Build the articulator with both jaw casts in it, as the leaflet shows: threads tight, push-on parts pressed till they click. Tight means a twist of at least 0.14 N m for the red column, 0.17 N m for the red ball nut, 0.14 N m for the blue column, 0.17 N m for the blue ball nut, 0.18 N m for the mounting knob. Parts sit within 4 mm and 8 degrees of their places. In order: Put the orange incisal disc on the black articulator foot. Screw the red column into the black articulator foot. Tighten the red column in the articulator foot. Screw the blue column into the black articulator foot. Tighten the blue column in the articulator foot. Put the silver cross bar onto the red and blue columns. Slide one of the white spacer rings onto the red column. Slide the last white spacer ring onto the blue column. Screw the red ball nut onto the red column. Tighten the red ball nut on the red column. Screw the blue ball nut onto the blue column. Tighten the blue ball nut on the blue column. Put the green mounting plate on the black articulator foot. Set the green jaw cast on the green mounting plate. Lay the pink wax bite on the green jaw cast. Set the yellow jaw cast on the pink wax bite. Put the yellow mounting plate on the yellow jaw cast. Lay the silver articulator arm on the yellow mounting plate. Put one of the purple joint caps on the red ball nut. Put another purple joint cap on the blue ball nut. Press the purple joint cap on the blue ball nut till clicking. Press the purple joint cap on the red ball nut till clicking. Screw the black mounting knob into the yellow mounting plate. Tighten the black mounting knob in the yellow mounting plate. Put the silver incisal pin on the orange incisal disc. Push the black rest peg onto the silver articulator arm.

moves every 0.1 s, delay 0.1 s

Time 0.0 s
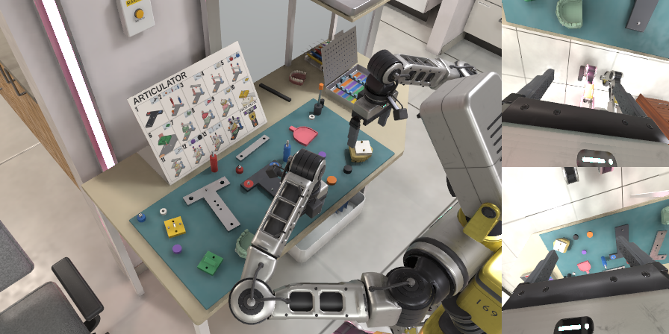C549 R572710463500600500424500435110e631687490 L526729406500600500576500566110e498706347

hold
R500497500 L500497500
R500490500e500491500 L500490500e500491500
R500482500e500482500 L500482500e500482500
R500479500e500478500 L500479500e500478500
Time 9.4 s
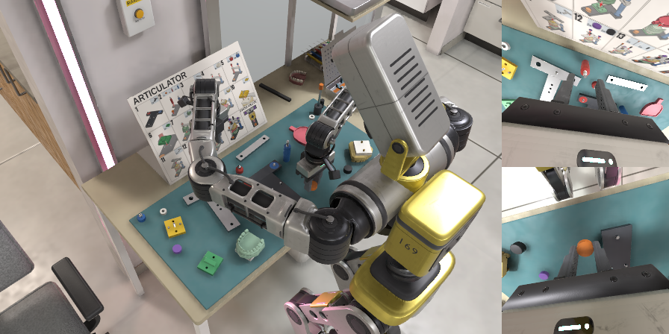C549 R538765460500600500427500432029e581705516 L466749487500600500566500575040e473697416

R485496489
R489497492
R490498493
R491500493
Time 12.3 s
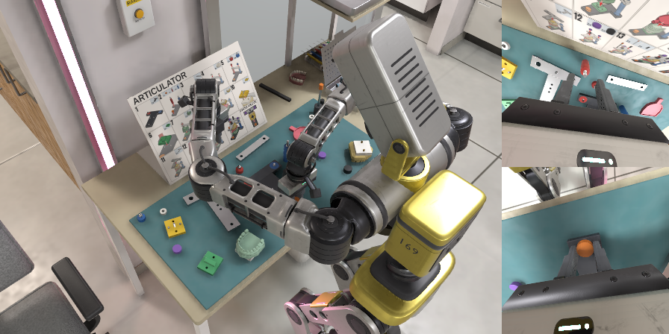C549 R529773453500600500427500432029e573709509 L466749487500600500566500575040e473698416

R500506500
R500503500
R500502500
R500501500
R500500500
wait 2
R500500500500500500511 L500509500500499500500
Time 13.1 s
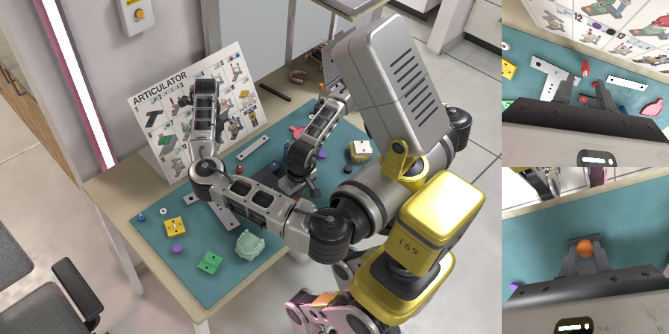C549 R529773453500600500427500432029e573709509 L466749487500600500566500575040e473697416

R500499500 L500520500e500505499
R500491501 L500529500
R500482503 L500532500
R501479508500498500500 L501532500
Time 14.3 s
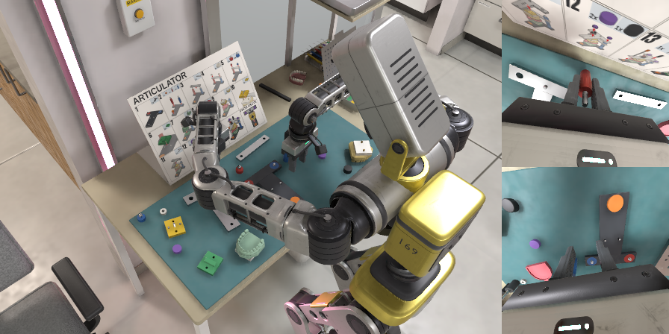C549 R531755481500600500438500421040e592697522 L466769487500600500565500576021e474706416

R503486544500493500500
R503490539500494499500
R503493532500495499500
R502496521500497500500
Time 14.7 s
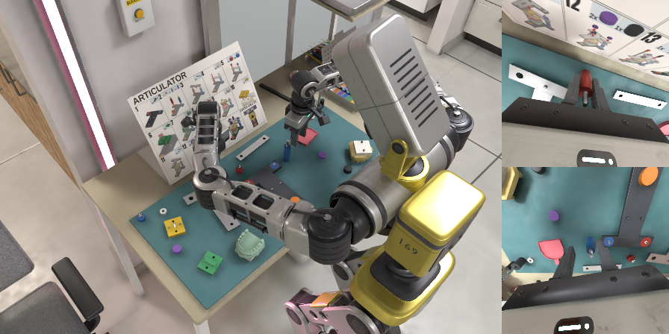C549 R532749499500600500446500416040e600695524 L466769487500600500565500576021e474706416

R501499511
R500501504501499500500
R500501501
R500500500
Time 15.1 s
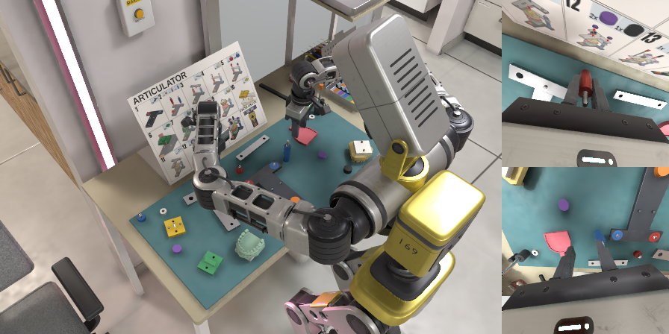C549 R533749503500600500448500414040e601695525 L466769487500600500565500576021e474706416

hold
L501499500
L501493500500499500500
L501486499500497500500
L505483497500492500500
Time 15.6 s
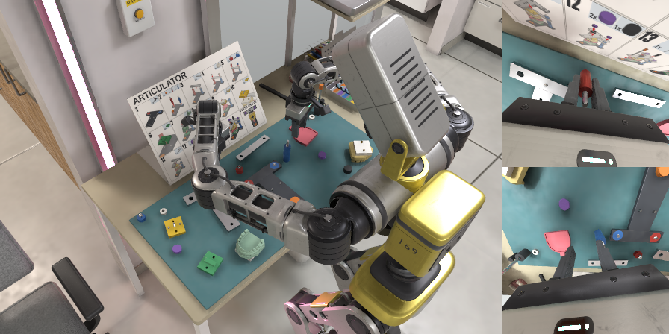C549 R533749503500600500448500414040e601694525 L466766487500600500564500577021e474705416

L510483494500485500500
L515486490500476499500
L520489488500469499500e493496489
L523491486500464500500e493496488
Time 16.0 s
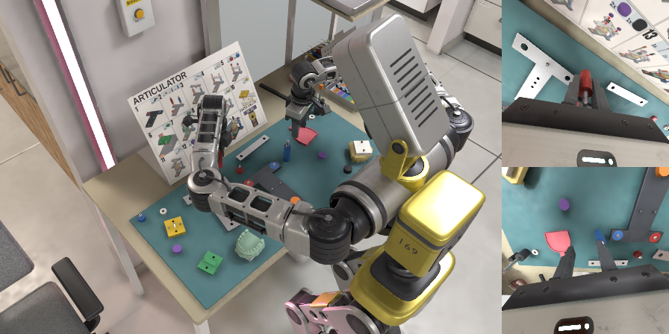C549 R533749503500600500448500414040e601694525 L473760483500600500534500594021e471703411

L525491484500460500500e493497488
L526492484500459499500
L526493484500459499500
L524494485499462499500
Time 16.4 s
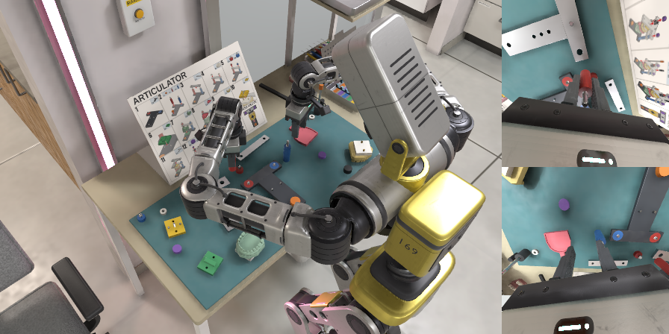C549 R533749503500600500448500414040e601694525 L484756477500600501475499597021e468703406

L521496487499467500500
L517497491500474500500
L513498493500480500500
L510500494500483499500e499499498
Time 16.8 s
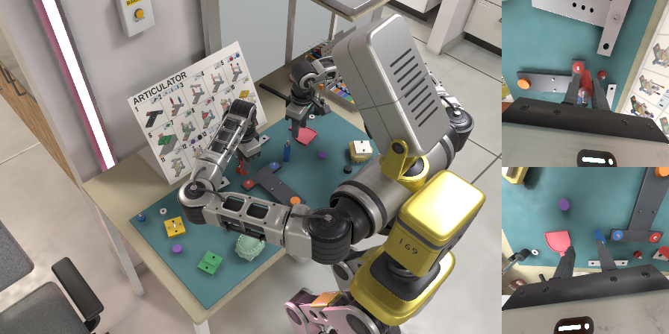C549 R533749503500600500448500414040e601694525 L492755472500600500436500577021e468704404

L508502495500486500500
L505503497500491500500
L503504498
hold
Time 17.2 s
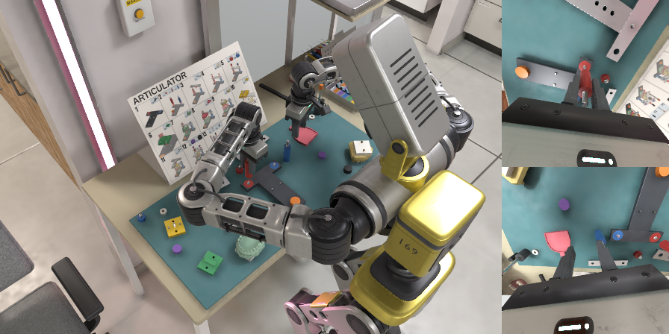C549 R533749503500600500448500414040e601694525 L494756471500600500428500569021e468704403

L500501500
hold
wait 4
L500507499
L499514498500499500500
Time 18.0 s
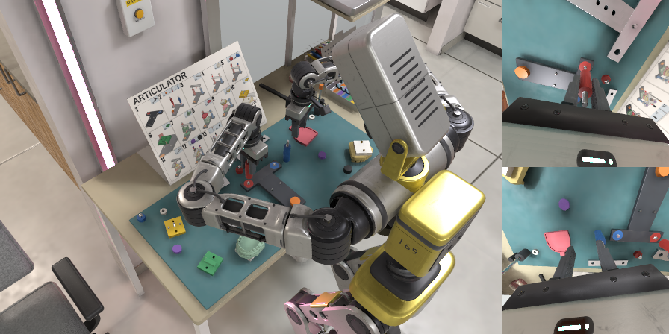C549 R533749503500600500448500414040e601694525 L494757471500600500428500569021e468705403

L499516498
L500514499
L500510500
L500506500
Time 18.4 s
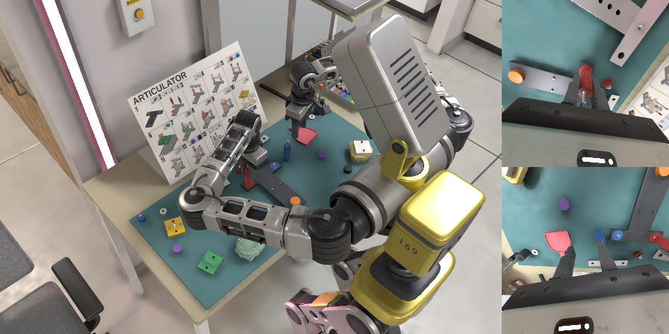C549 R533749503500600500448500414040e601694525 L494763470500600500427500569021e468708402

hold
hold
L501502500500525500500
L501502500500550500500
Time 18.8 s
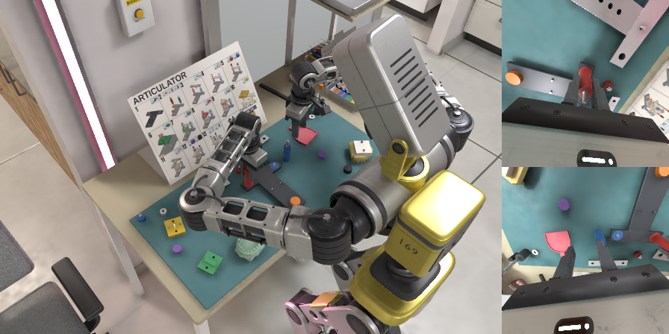C549 R533749503500600500448500414040e601694525 L494764470500600500430500572021e468708403

L501502500500559500500e499494500
L501502500500559500500
L501502500500559500500
L501502499500560500500
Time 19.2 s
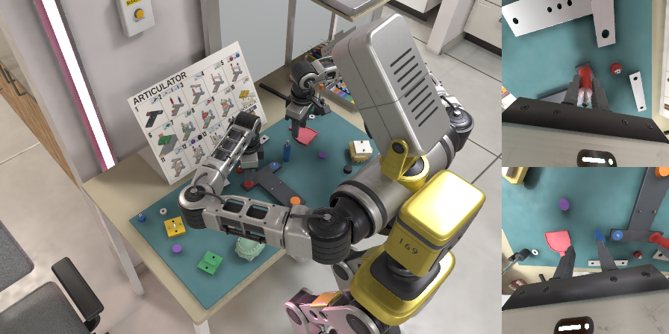C549 R533749503500600500448500414040e601694525 L494764470500600500509500600021e468706403

L501502499500560500500e499494500
L501502499500560500500
L501502499500560500500
L501502499500560500500
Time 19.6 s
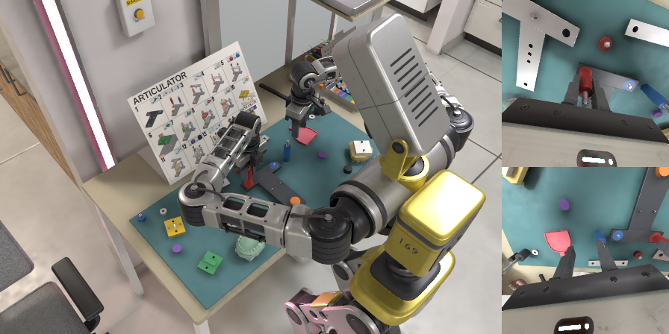C549 R533749503500600500448500414040e601694525 L494764470500600500583500555021e468704403

L500502498500559500500e499496499
L500502498500559500500
L500502498500560500500
L500502498500560500500e499495499
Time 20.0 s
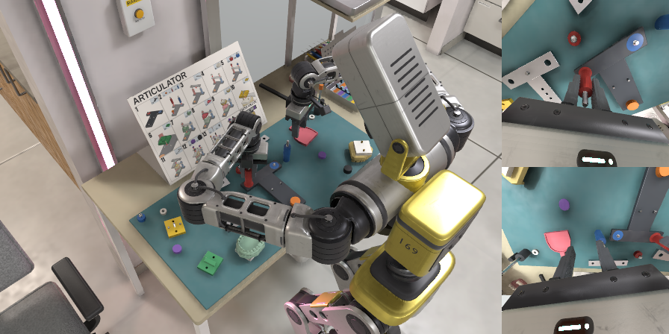C549 R533749503500600500448500414040e601694525 L494764470500600500592500460021e467703404

L499502498500560500500
L499502498500559500500
L499502499500559500500
L499502499500560500500
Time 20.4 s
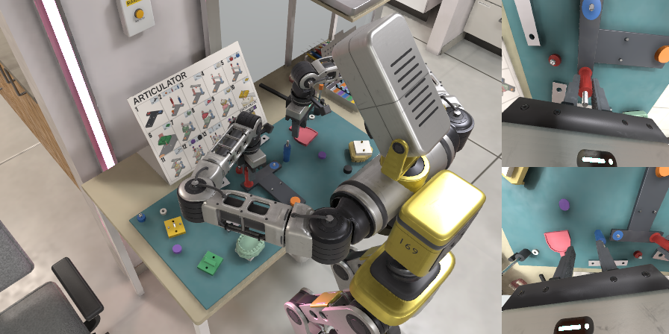C549 R533749503500600500448500414040e601694525 L494764470500600500538500407021e467701404

L499502499500560500500e500496501
L499502499500559500500
L499502500500559500500
L499502500500560500500
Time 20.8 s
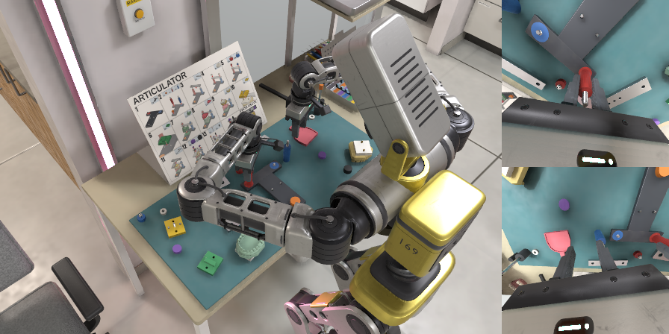C549 R533749503500600500448500414040e601694525 L494764470500600500452500412021e467700404

L499502500500560500500e500498500
L499502500500559500500
L499503500500559500500
L499502501500556500500e500496501
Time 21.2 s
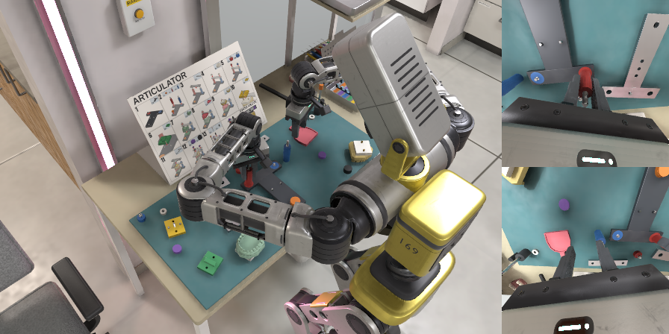C549 R533749503500600500448500414040e601694525 L494764470500600500402500481021e467700404

L500502501500535500500
L500502501500513500500
hold
hold
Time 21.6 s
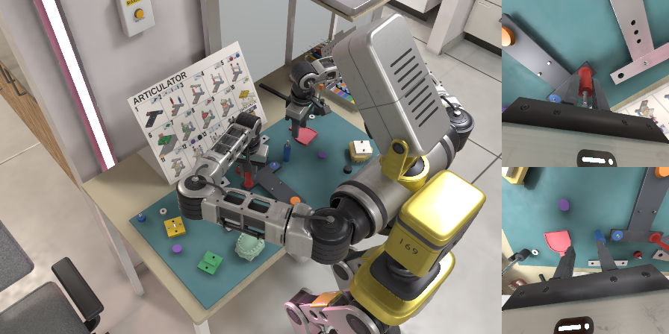C549 R533749503500600500448501414040e601694525 L494764470500600500403500523021e467698404

L500501501500500500510
L500500501500496500500
L500500500500476500500
L500499499500454500500
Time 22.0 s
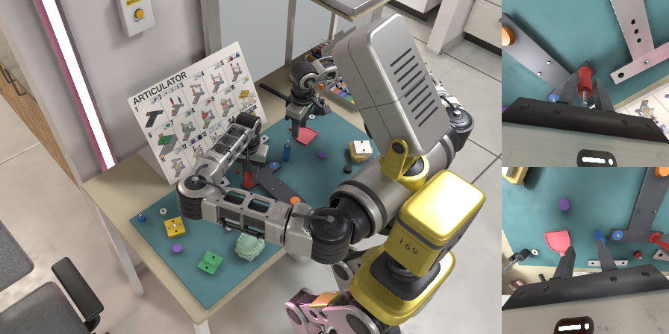C549 R533749503500600500448500414040e601694525 L494764470500600500401500517031e467699404

L500500500500444500500
L500500500500442500500e500500500
L500500500500442500500
L500500500500442500500
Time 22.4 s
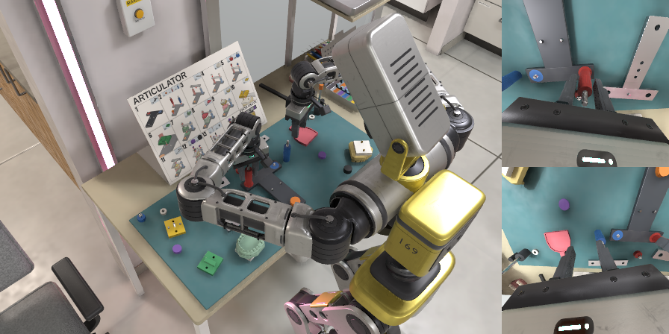C549 R533749503500600500448500414040e601694525 L494764470500600500428500430031e467699404

L500500500500442500500
L500500500500442500500e500500500
L500500500500442500500
L500500500500441500500
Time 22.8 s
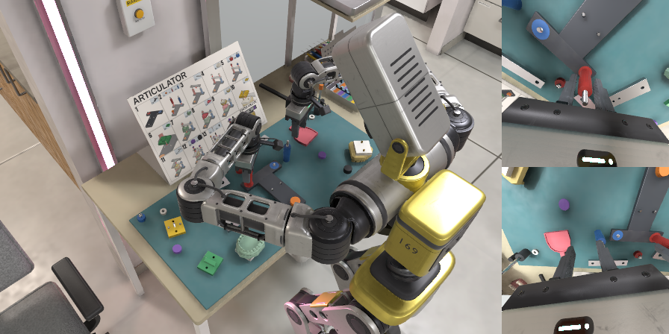C549 R533749503500600500448500414040e601694525 L494764470500600500497500400031e467700403

L500500500499441500500
L500500500500442500500e500501500
L501500500500442500500
L500500500500442500500
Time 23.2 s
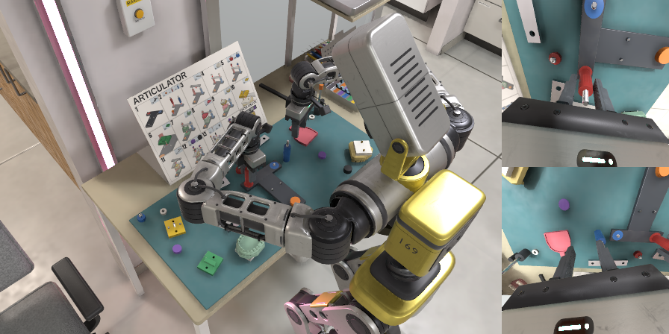C549 R533749503500600500448500414040e601694525 L494764470500600500575500434031e467702403

L500500500500442500500e500503499
L500500500500442500500
L500500500500442500500
L500501500500442500500e500502500
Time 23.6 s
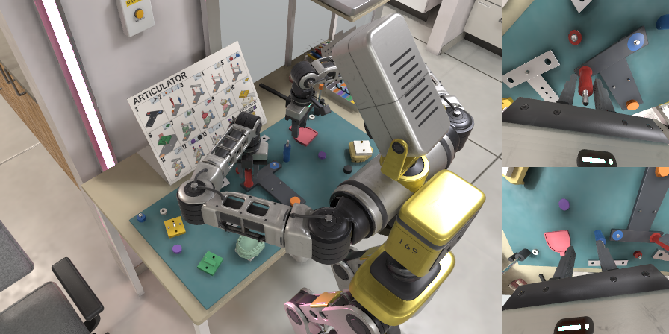C549 R533749503500600500448500414040e601694525 L494764470500600500599500515031e467704403

L500500500500442500500
L500500500500441500500
L500500500500441500500e500502499
L500500500500442500500
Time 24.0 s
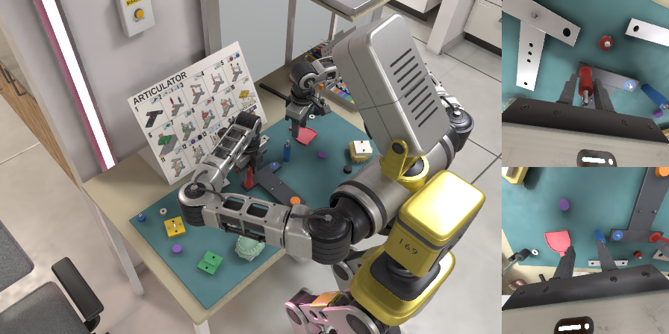C549 R533749503500600500448500414040e601694525 L494764470500600500551500586031e468705403

L500500500500442500500
L500500500500442500500
L500500500500442500500e500503499
L500500500500446500484
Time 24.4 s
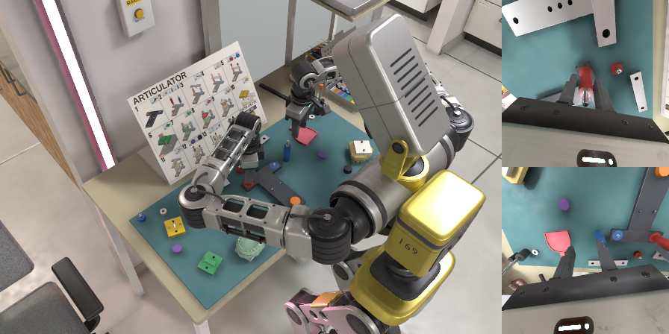C549 R533749503500600500448500414040e601694525 L494764470500600500456500590031e468707403

L500500500500466500500
L500500500500488500500
hold
L500500500500504500500
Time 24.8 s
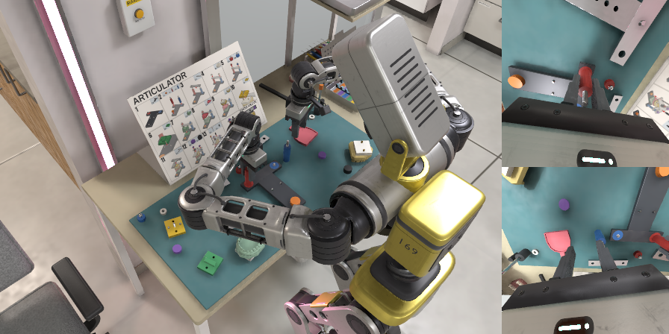C549 R533749503500600500448500414040e601694525 L494764470500600500431500573021e468707403

L500500500500524500492
L500500500500546500500
L500500500500557500500e499494500
L500500500500559500500
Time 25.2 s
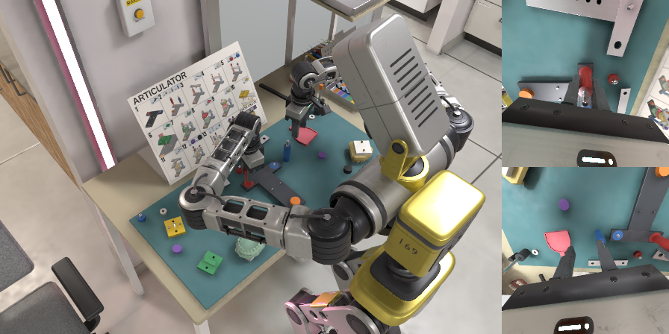C549 R533749503500600500448500414040e601694525 L494764470500600500471500596021e468706403

L500500500500559500500
L500500500500558500500e499496499
L500500499500558500500
L500500499500559500500
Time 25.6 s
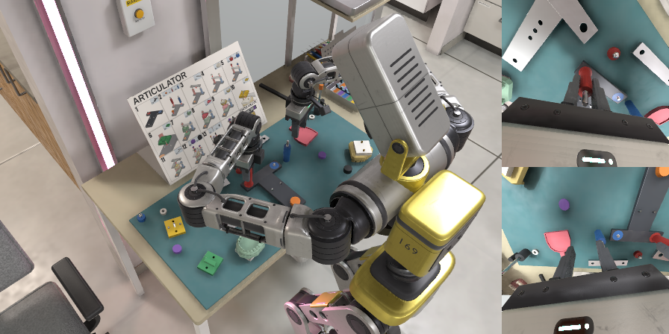C549 R533749503500600500448500414040e601694525 L494764470500600500556500583021e468704403

L500500499500559500500e499494500
L500500499500558500500
L500500499500558500500
L500500499500559500500
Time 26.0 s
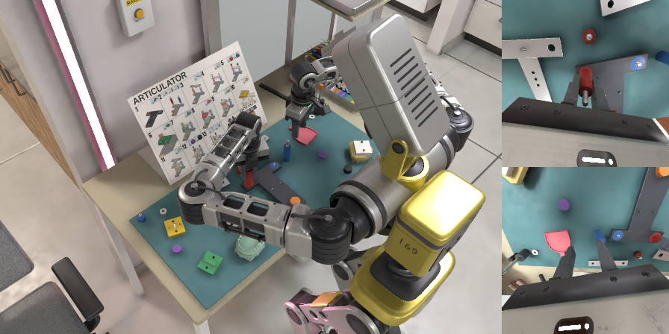C549 R533749503500600500448500414040e601695525 L494764470500600500600500510021e467703403

L500500499500559500500e500496501
L500500499500558500500
L500500499500558500500
L500500499500559500500e500496501
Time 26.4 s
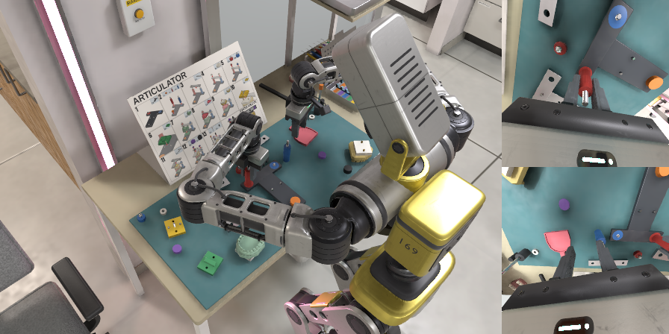C549 R533749503500600500448500414040e601694525 L494764470500600500571500430021e467702403

L500500499500559500500
L499501499499558500500
L499500499499558500500
L499500499500559500500e500496501
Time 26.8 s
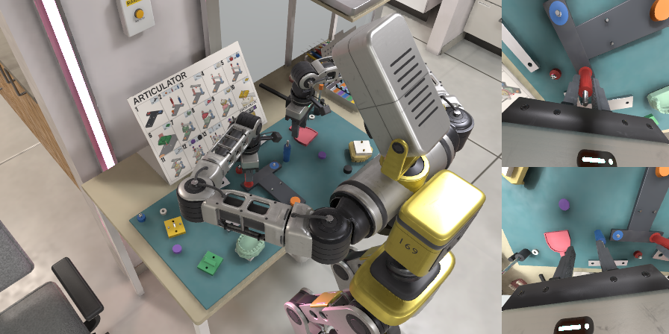C549 R533749503500600500448500414040e601694525 L494764470500600500491500400021e467701404

L499500500500559500500
L499501500500558500500
L500501500500558500500
L500501500500558500500e500495501
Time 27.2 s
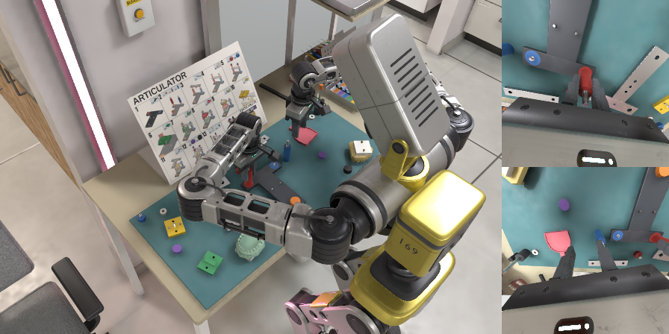C549 R533749503500600500448500414040e601694525 L494764470500600500417500444021e467700404

L500501500500559500500
L500501500500555500500
L500500500500534500500
L500500500500512500500
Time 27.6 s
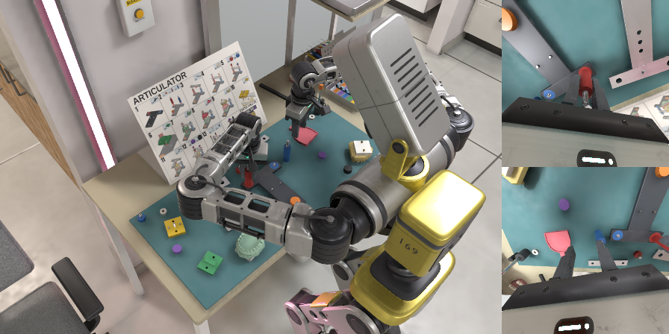C549 R533749503500600500448500414040e601694525 L494764470500600500402500521021e467699404

hold
hold
L500500500500500500510
hold
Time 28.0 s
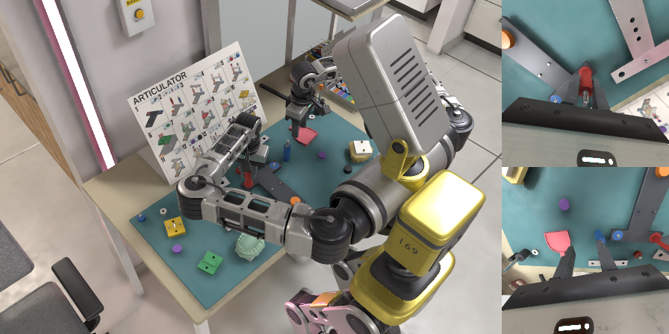C549 R533749503500600500448500414040e601694525 L494764470500600500403500526029e467699404

hold
hold
L500500500500496500500
L500500500500476500500
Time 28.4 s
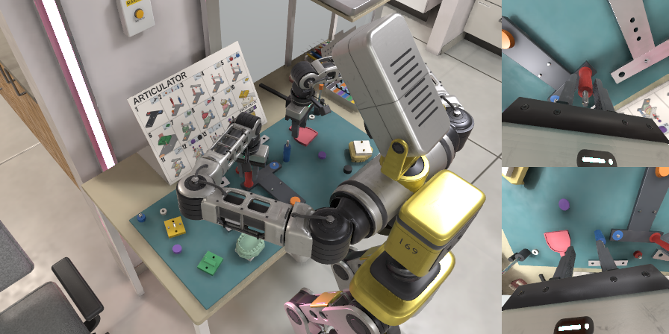C549 R533749503500600500448500414040e601694525 L494764470500600500403500524031e467699404

L500500500500454500500
L500500500500443500500e500501500
L500500500500441500500
L500500500500442500500
